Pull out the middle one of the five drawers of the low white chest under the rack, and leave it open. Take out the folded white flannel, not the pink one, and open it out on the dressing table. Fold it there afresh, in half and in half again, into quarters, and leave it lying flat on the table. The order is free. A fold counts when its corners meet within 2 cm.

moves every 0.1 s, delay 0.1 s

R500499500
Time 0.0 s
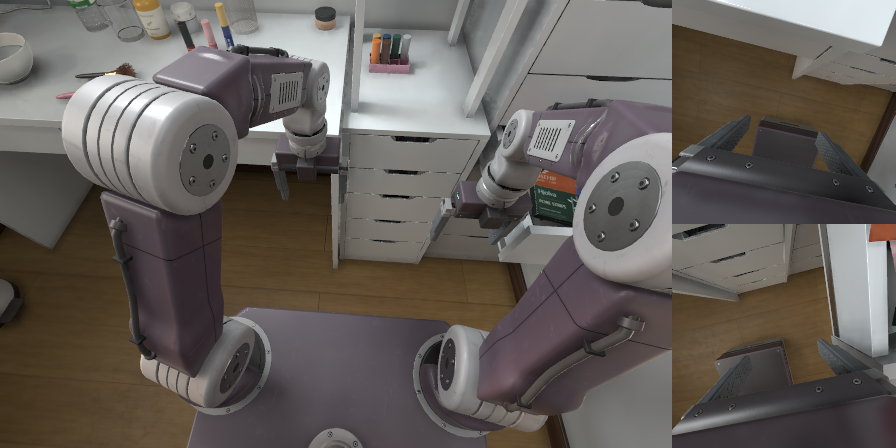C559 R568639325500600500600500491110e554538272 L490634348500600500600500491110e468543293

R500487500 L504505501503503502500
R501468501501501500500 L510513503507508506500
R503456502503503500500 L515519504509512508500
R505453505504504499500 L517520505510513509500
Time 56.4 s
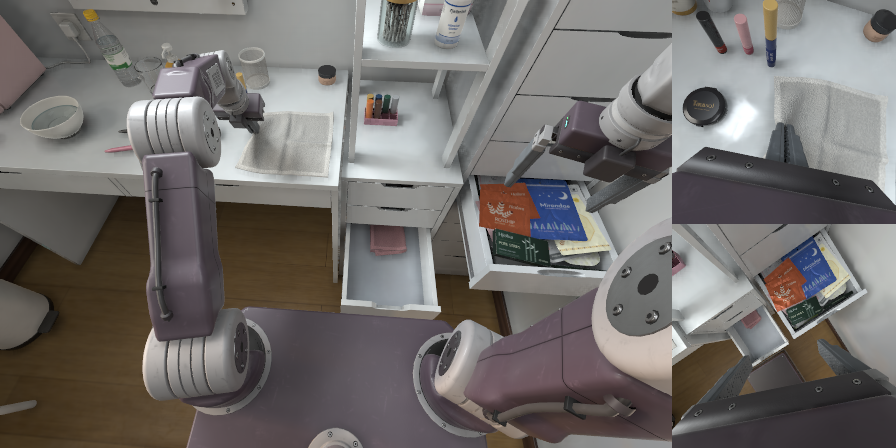C559 R586597322507598516591500458110e549537256 L446647418502590544600500494004e451569326

L516488498
L532477498
L542476497
L544482497
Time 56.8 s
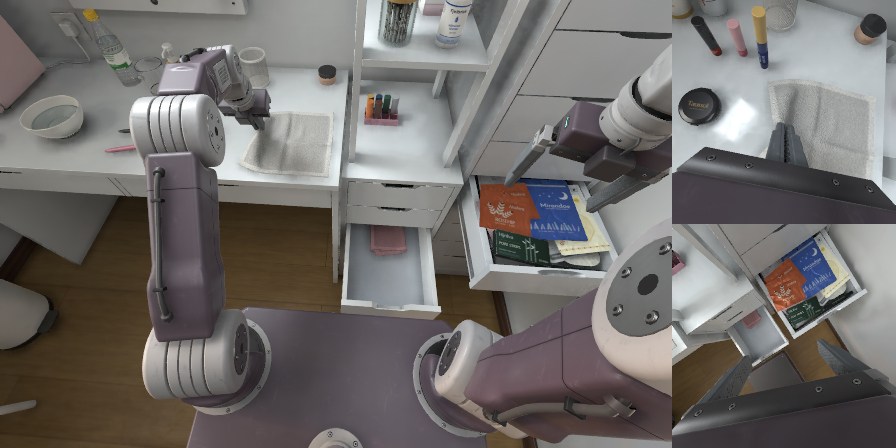C559 R586596322507598516591500458110e549537256 L452642417502590544600500495004e454567325

L546491497
L547498498500501499500
L546507498499501497500
L543514497499500496500
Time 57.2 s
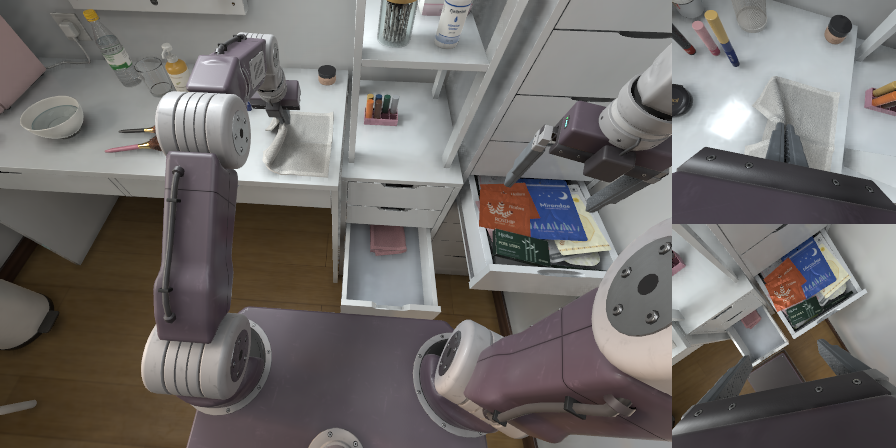C559 R586597322507598516591500458110e549537257 L471638416502590544600500494004e463566324

L538519497500500493500
L534521498500500490500
L529523498500500487500
L524522498500501487515
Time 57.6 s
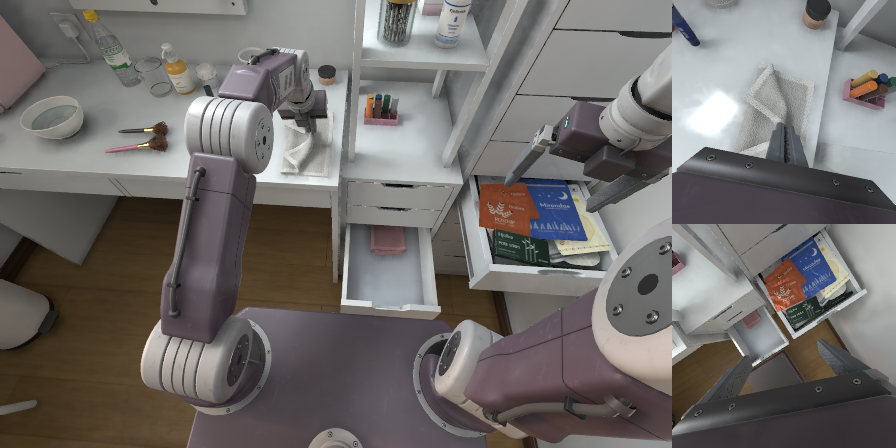C559 R586597322507598516591500458110e549537257 L488645415510590543600491495004e469569325

L513513499500501491500
L504503499500500496534
L500497499
L499494499
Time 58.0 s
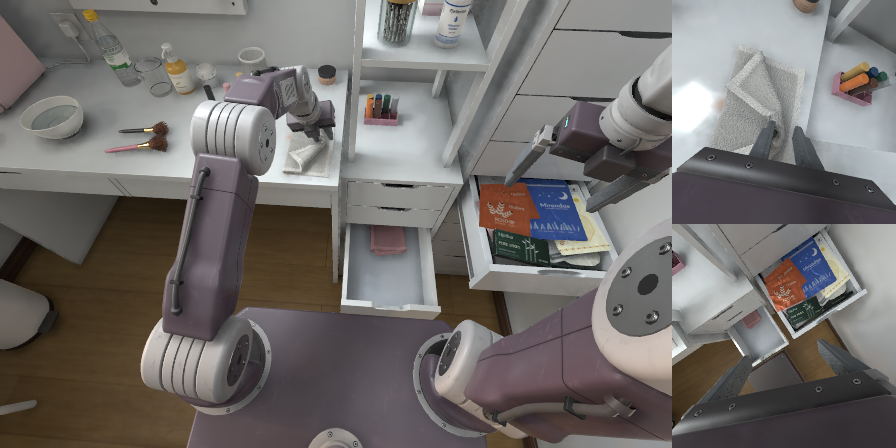C559 R586597322507598516591500458110e549537256 L495652415521588542598480495038e469572327

L494482500
L486470501500500502481
L476469503500500506500
L468477504500500510462
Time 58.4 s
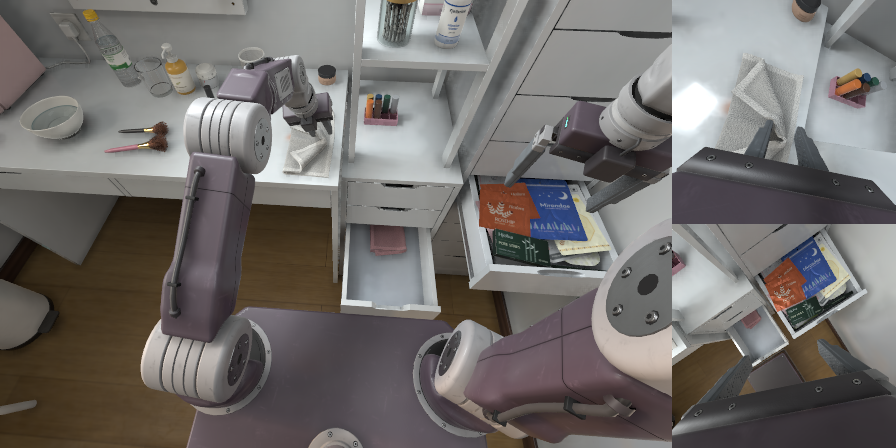C559 R586597322507598516591500458110e549537256 L492645415520588543598480495038e467569325

L464484506500500513500
L465489507499500514500
L478493504499500510500
L492497501500500504500
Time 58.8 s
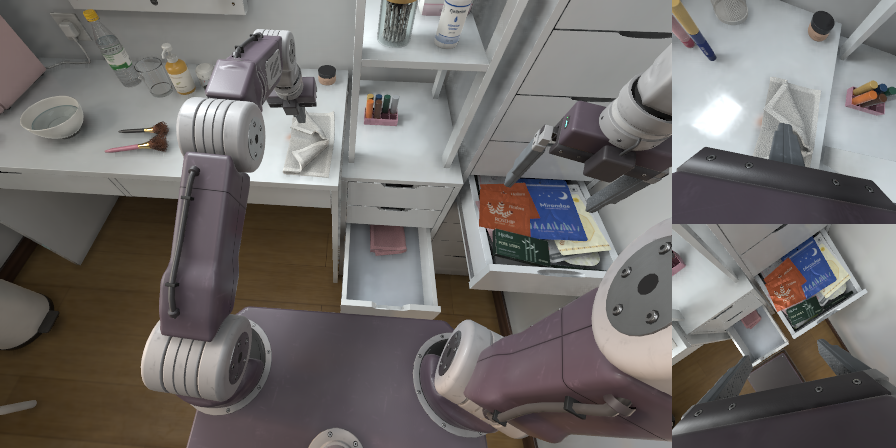C559 R586597322507598516591500458110e549537257 L478637418505591542600497494000e465570327

hold
hold
hold
L484513507503501500500
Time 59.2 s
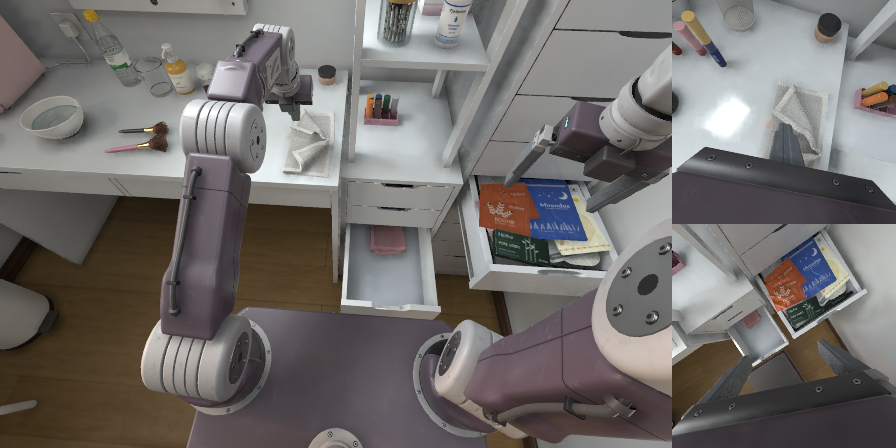C559 R586597322507598516591500458110e549537256 L476637419502591542600500494000e465571327

L471527514506503500500
L473532514507504499500
L487528512508505498500
L505518511511508497500
